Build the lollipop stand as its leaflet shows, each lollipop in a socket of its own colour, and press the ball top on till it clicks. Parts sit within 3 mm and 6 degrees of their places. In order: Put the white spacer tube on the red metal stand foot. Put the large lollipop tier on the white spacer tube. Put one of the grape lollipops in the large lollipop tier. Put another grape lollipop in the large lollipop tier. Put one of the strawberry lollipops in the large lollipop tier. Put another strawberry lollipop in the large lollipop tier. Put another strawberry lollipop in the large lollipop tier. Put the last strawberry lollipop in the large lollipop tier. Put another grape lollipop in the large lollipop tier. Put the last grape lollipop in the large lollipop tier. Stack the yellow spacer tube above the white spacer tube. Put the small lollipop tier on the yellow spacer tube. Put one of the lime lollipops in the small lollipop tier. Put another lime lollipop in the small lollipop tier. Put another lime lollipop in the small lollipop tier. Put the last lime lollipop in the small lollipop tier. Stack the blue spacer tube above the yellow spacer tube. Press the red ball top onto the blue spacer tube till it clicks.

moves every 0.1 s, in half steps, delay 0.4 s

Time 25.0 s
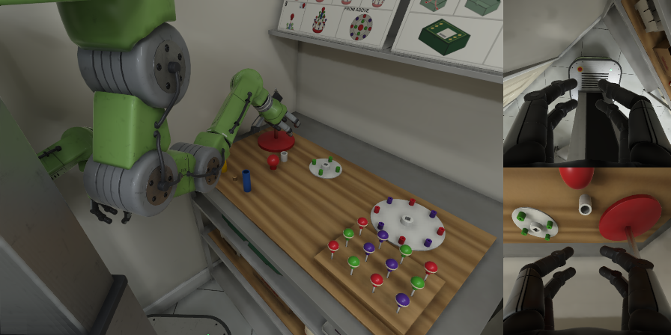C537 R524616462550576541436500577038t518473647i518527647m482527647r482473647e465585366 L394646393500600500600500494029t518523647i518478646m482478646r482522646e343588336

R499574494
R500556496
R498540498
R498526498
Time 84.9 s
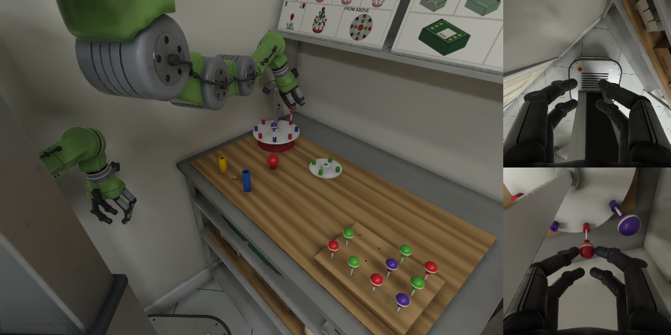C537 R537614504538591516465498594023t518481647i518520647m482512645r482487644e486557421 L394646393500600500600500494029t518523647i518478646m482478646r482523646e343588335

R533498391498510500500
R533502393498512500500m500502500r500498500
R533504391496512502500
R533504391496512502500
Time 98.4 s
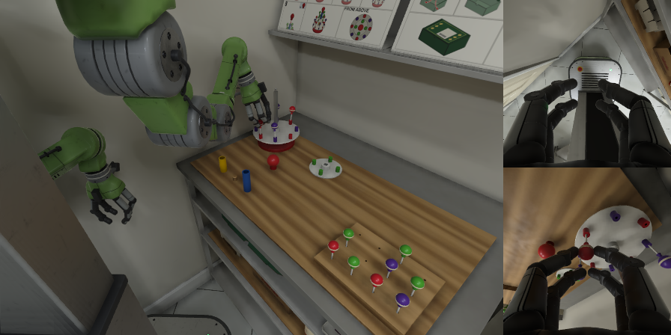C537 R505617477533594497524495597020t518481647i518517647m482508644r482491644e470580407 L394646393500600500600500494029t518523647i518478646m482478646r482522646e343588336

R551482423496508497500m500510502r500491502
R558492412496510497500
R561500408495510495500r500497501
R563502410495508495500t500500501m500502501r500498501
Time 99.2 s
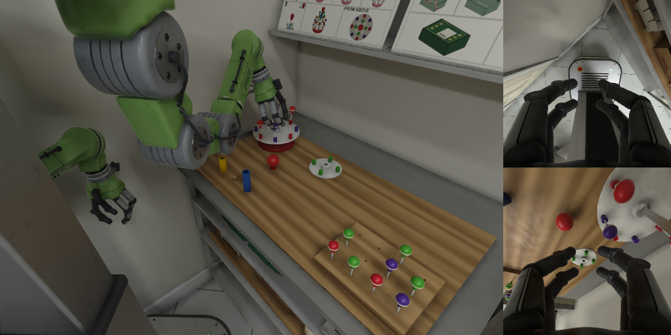C537 R520609454536593492532496595032t518476646i518524647m482523646r482477646e474584392 L394646393500600500600500494029t518523647i518478646m482478646r482522646e343588336

R555508405496508497500
R550506403495510495500
R544506400495510495500
R538506397495510495500
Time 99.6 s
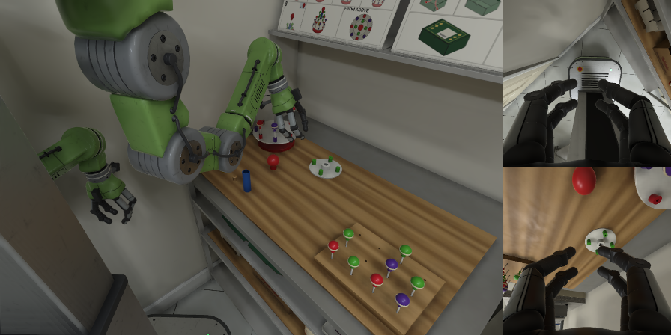C537 R532610437538592488537497593032t518476647i518524647m482524647r482476647e476587384 L394646393500600500600500494029t518523647i518478646m482478646r482522646e343588336

R533506395495508495500
R529506394495508495500
R521506395495510495500
R517506393495510495500
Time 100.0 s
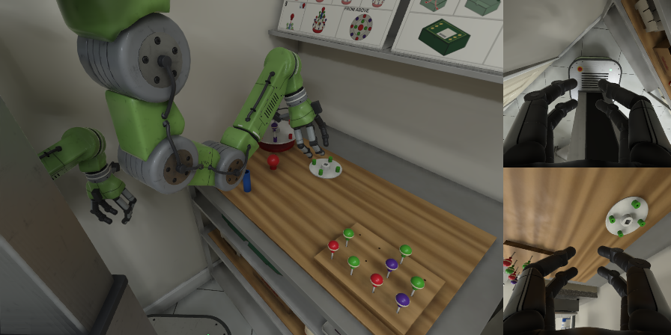C537 R543612417540590483543498590032t518476647i518524647m482524647r482476647e477591373 L394646393500600500600500494029t518523647i518478646m482478646r482522646e343588336

R513506392495510495500
R509506392495508495500
R505506393495508495500
R503508391496510497500
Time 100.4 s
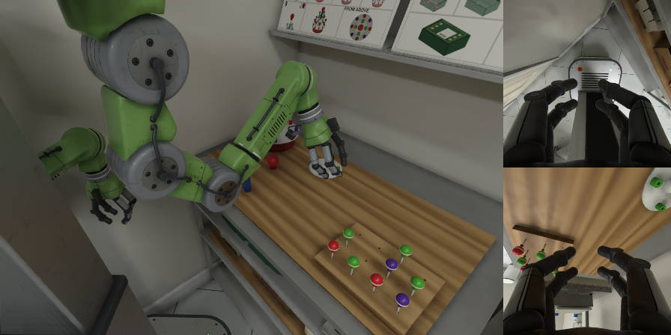C537 R549613394541588478548499587032t518476647i518524647m482524647r482476647e473596363 L394646393500600500600500494029t518523647i518478646m482478646r482522646e343588336

R503510391496510497500
R503512393495510495500
R503520395495510495500
R503526397495508495500
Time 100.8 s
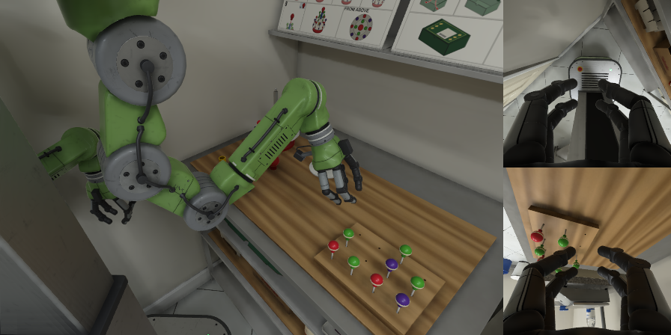C537 R552614371543586474553499584032t518476647i518524647m482524647r482476647e467599354 L394646393500600500600500494029t518523647i518478646m482478646r482522646e343588336

R503538409495508495500
R501548429496508497500
R501552456496506497500
R500552480
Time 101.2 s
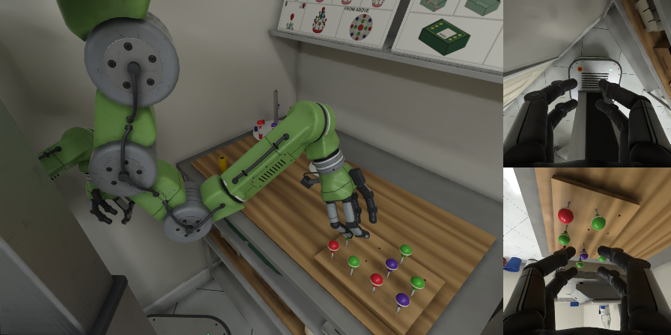C537 R553618347544584469559499581032t518476647i518524647m482524647r482476647e460602350 L394646393500600500600500494029t518523647i518478646m482478646r482522646e343588336

R499546494498502498500
R500536500
R500518500
hold
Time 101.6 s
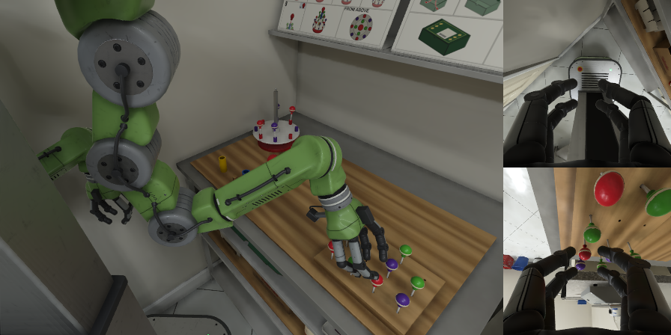C537 R553627332544582464563500578032t518476647i518524647m482524647r482476647e454604349 L394646393500600500600500494029t518523647i518478646m482478646r482522646e343588336

R500500500
hold
hold
hold
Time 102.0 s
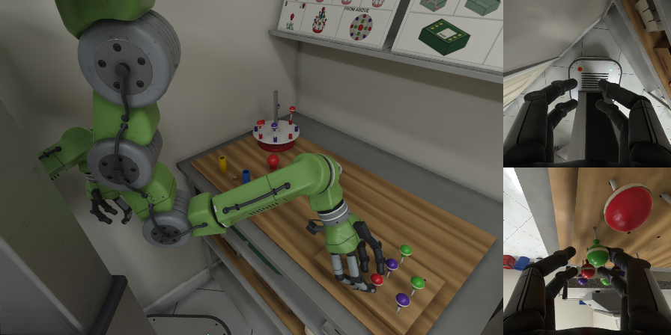C537 R553635331544582463564500577032t518476647i518524647m482524647r482476647e452604349 L394646393500600500600500494029t518523647i518478646m482478646r482523646e343588336

hold
hold
R498500502
hold
R498500502
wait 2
R500498498t500504500i500497500m500497500r500503500
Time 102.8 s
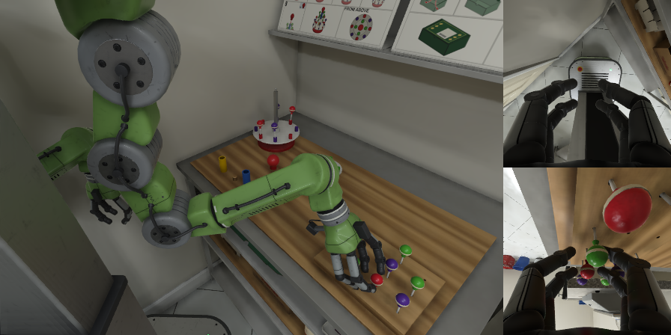C537 R553635331544582463564500577032t518476647i518524647m482524647r482476647e452604349 L394646393500600500600500494029t518523647i518478646m482478646r482523646e343588336

Rt500509500i500491500m500491500r500509500
Rt500503499i500496499m500496499r500504499
Rt500505498i500492498m500491498r500508498
R500500500t500505500i500496500m500499500r500501500
Rt500502500i500498500m500497499r500503499
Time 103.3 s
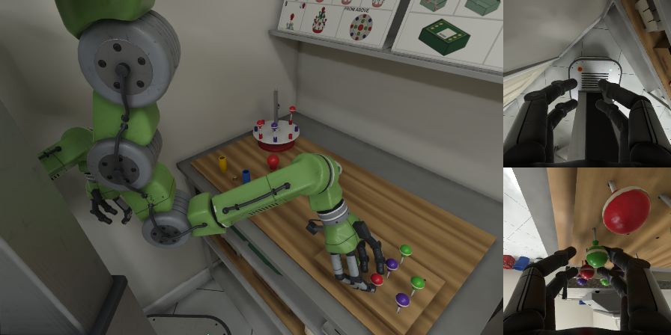C537 R553635331544582463564500577028t518478647i518522647m482523647r482478647e451604349 L394646393500600500600500494029t518523647i518478646m482478646r482522646e343588336

Rt500502499i500496499m500493498r500507498
R500496500
R500478500t500503499i500495498m500491498r500509498
R500458500m500492498
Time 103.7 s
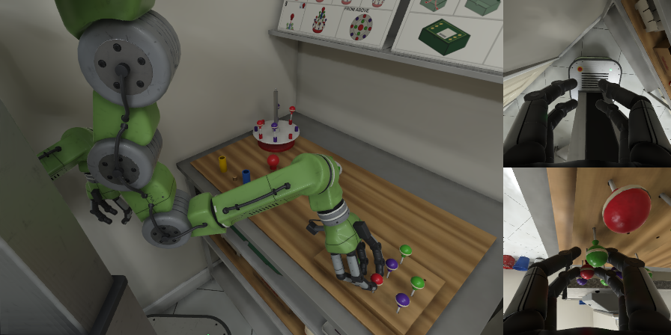C537 R553635331544582463564500577014t518485646i518515646m482518647r482481647e452604349 L394646393500600500600500494029t518523647i518478646m482478646r482522646e343588336

R498448500t500502500
R499446504500498500500i500499500
R497446525500492500500
R496448549500486500500
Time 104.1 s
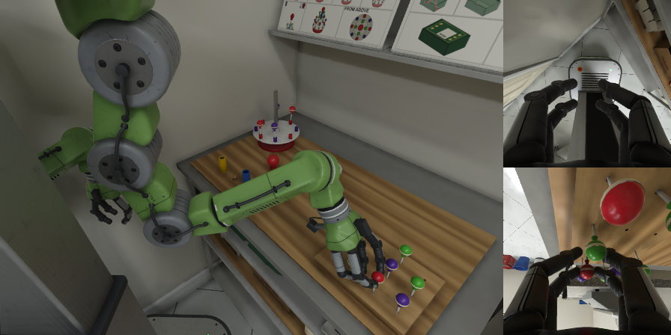C537 R553632331544582463564500577008t518487645i518511645m482517647r482482647e452604349 L394646393500600500600500494029t518523647i518478646m482478646r482522646e343588336

R495454571500482502500
R495458587500480502500
R495464593500480500500
R496470595500480500500
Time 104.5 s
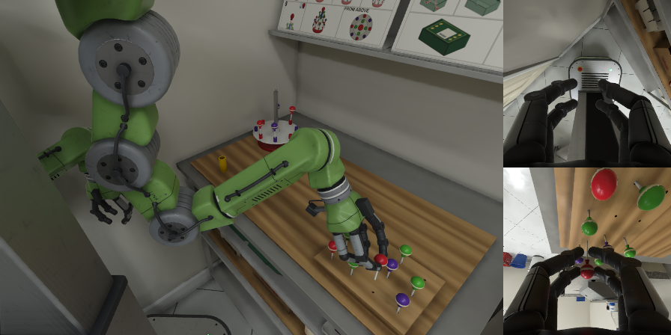C537 R553619337547582466559500580005t518488645i518510644m482517647r482483647e456603349 L394646393500600500600500494029t518523647i518478646m482478646r482522646e343588336

R494472596500478500500
R492472598502478500500
R488472596502478500500
R486472595502478502500
